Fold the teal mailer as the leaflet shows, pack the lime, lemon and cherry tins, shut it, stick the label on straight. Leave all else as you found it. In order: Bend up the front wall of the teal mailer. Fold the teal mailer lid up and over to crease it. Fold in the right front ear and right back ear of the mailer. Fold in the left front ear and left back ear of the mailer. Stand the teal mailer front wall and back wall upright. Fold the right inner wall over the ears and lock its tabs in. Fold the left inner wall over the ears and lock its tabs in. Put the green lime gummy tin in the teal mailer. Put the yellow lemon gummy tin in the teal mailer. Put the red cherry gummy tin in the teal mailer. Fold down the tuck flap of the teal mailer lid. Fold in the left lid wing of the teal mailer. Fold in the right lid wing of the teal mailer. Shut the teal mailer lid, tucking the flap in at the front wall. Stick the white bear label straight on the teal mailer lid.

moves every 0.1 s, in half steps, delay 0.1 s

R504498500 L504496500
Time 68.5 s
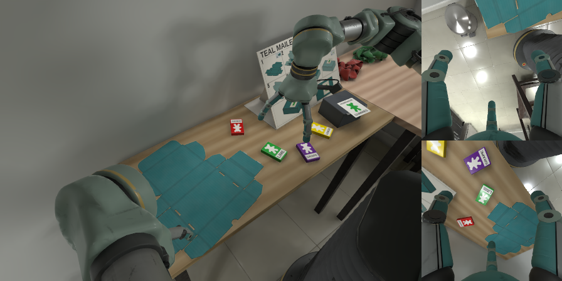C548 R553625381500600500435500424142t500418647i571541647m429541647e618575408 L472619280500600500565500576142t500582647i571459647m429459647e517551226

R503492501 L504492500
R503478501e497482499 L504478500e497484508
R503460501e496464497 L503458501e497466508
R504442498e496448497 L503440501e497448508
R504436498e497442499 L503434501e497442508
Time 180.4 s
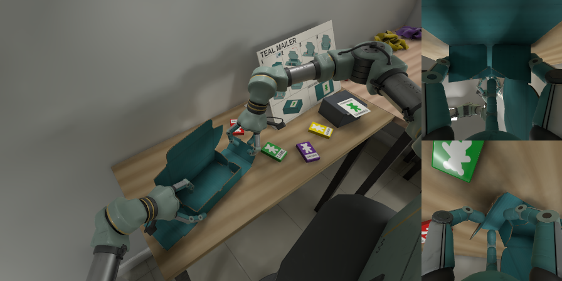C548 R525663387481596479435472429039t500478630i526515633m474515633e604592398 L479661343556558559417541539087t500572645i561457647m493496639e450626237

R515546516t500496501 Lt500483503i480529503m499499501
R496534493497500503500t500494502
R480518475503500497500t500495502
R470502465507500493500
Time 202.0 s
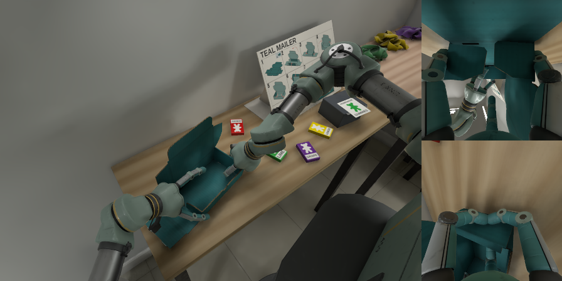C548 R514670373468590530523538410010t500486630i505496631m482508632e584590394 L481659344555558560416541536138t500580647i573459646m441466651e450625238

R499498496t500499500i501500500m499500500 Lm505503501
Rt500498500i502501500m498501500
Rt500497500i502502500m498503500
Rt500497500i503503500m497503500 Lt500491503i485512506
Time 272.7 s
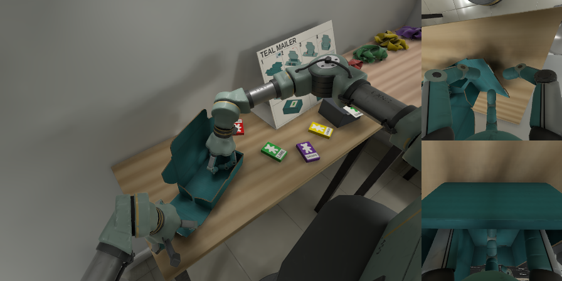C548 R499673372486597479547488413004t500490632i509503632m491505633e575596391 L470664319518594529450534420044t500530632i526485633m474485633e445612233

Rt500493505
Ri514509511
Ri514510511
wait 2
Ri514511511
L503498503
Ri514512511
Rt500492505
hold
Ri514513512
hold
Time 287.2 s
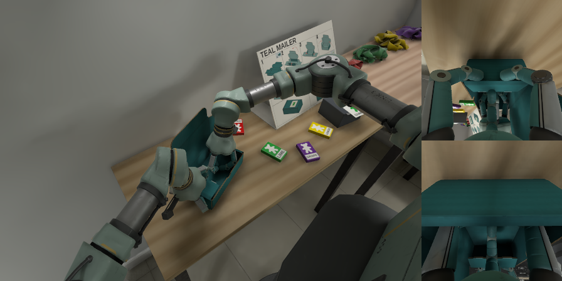C548 R500673372486597478547487413005t500490633i509508633m491505633e575596391 L484661343517595528401516505039t500524632i520488632m471483637e450608261

Rt500499501 Lt500497498i497502498m505503497
Ri514498509 Lt500497498i497501499
Rt500499500 L501502501496500501500t500497498i496501499m505503496
Ri514498508 L503508503486500508500t500498499i497501500m503502497
L503516503477500513500t500499500i499500500m501501498
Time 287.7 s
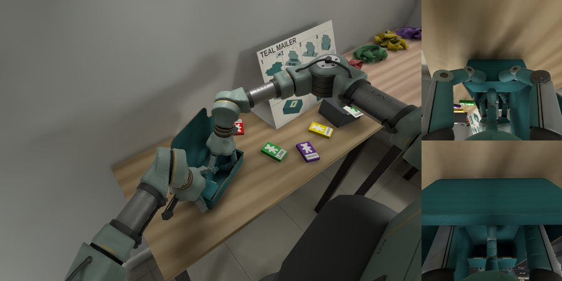C548 R500673372486597478547487413005t500490633i509507633m491505633e575596391 L484661343517595528401516505030t500522631i517491630m476486633e450608261

Ri514497508 L504522504468500519500t500501501i501498501m499499500
L503528503468500519500t500499501i500499501m498499500
L503530503471500519500i500499502m497498501
L501530501476500515500t500499501i500499501
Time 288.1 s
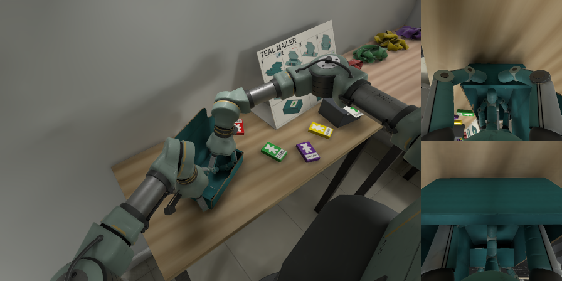C548 R500673372486597478547487413005t500489632i509506633m491505633e575596391 L484664343510598515400509503029t500521631i517491630m477487631e452603269

L501526501483500511500i501499501m498499501
Ri513497508 L500518500488500508500
L500512500
Ri513496508 Li500499500
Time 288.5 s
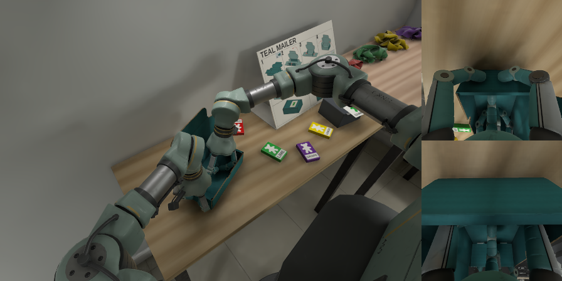C548 R500673372486597478547487413005t500489632i509506633m491505633e575596391 L484668342503600505400503503032t500521632i518490632m473485632e455602276

hold
Rt500501500
hold
Li501499501m500500501
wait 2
Rt500499501i514496509 L503502497504500510500m501500500
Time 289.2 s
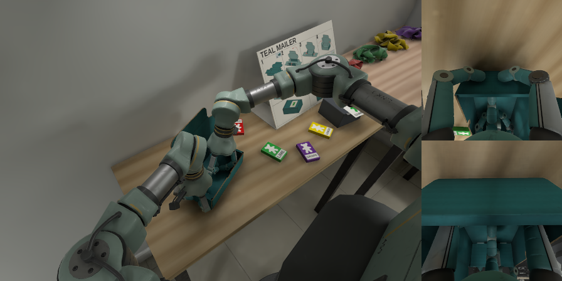C548 R500673372487597478547487413004t500490632i509506633m491505633e575596391 L484668342502600504400502503033t500521632i519489632m473484632e456602276

L509504495509500521500
L512504492516500532500
Ri514495508 L514504492519500537500
L514502489519500537500
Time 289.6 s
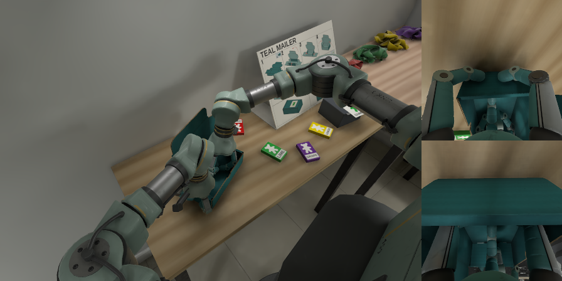C548 R500673372487597478547487413004t500490632i509506633m491505633e575596391 L485669342493599507400493502034t500521632i519489633m472484632e456601276

L516502491519500537500
L516502491520500536500e516476529
Rt500499501e496510498 L514502492519500535500m501500500e520470533
L510502493513500526500
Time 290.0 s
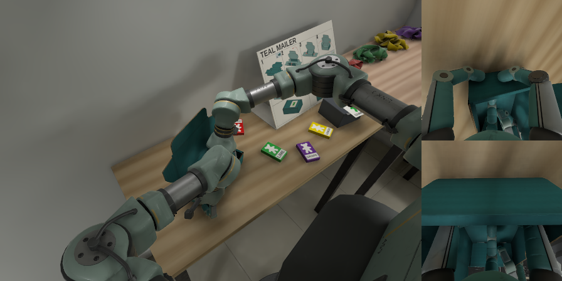C548 R500673372486597478547487413004t500490632i509505633m491505633e575596391 L487669341474595518404473500034t500521632i519489633m472484633e457599279

L506500497508500514500
L501500499
hold
hold
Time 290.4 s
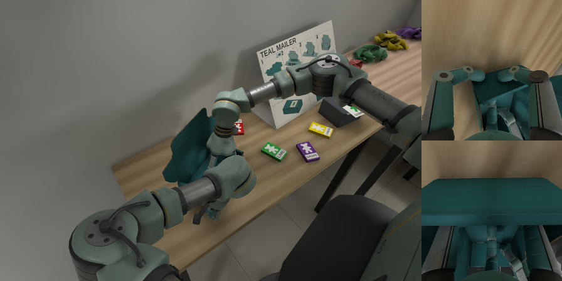C548 R500673372486597478547487413004t500490632i509505633m491505633e575596391 L488669340463590524407463498034t500521632i519489633m472485633e459596282

hold
Rt500498501
Ri515495508
L499502496499500501500
hold
Rt500499501
L499502499
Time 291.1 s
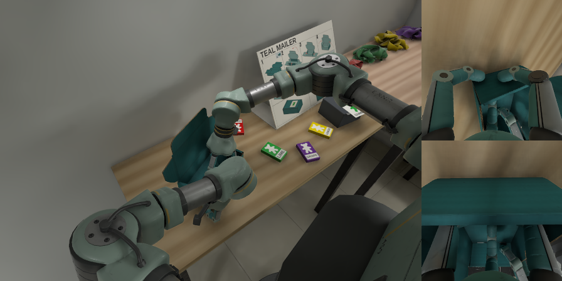C548 R500673372486597478547487413004t500490632i509505633m491505633e575596391 L488669340463590523407462498034t500520632i519489633m471485633e459596282

Lt500505500i503498500m508503499
Lm510504499
Li502499500m510504499
Lm509504498
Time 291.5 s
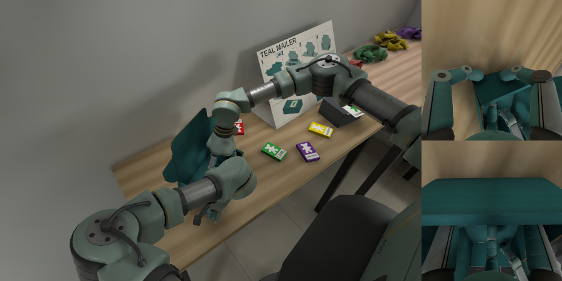C548 R500673372486597478547487413004t500490632i509505633m491505633e575596391 L488670340463590523408462499036t500525632i521488633m475486633e459596282

Lm509503498
R499500499500500500500 L499500499
L499500499m509503497
hold
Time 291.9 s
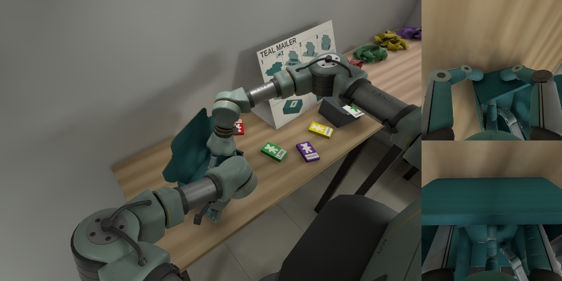C548 R500673372486597478547487413004t500490632i509505633m491505633e575595391 L488669340463590524408462499035t500525632i522488633m477487634e459596283

R501504501t500501500 Lm508503496
Ri511497505
hold
R506518503i510498504 L493498496496500493500t500500501
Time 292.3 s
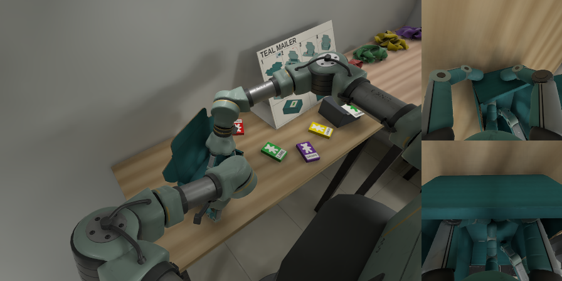C548 R500672372487597478547487413006t500490633i513502635m491505633e575595391 L488670341463590523407462498035t500525632i522488633m478487633e459595283

R507530504i509498504 L489496494491500484500m507503496
Ri508499503 L489496494491500484500
R499496499 L500498497501500501500
R497494497i509501506
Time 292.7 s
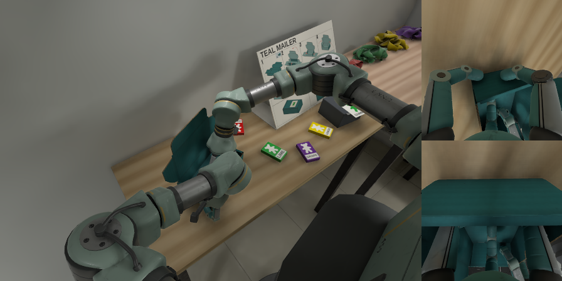C548 R500673372486597478547487413004t500491632i510501632m491505633e575595391 L487669340468593520405468500035t500525633i522488633m478486633e458596281

Lm506505495
L500500497
Ri506501504 Lt500500499
Ri505501503 L499498496500500500500m505503497
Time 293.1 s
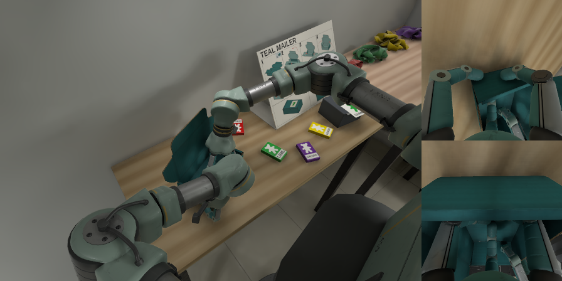C548 R499672372487597478547487413006t500490633i514502635m491505633e575595391 L488669341465591523407464499034t500526633i522488633m480488632e459596282

R506514497i504501503 L496496496496500493500t500499499m505503498
R508528500i503501502 L492496494492500486500
R508530500i502502502 L496496493497500494500i499499500m504502498
Ri502503504 L500500492503498509500t500499500m504502498e507490510
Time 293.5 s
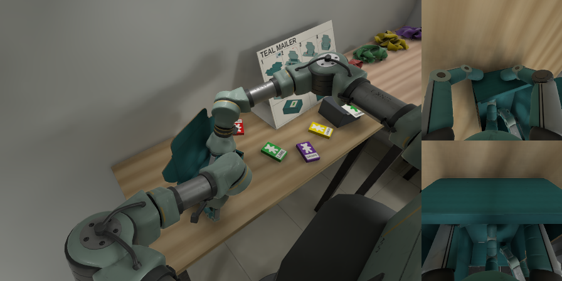C548 R500673372486597478547487413005t500490633i511503632m491505633e575595391 L487669340468593521405468500034t500525632i522488633m480488632e458596281

Ri503504505 L503502492507498516500
Rt500498501 Lm504502498
Rt500497502
Ri505504507
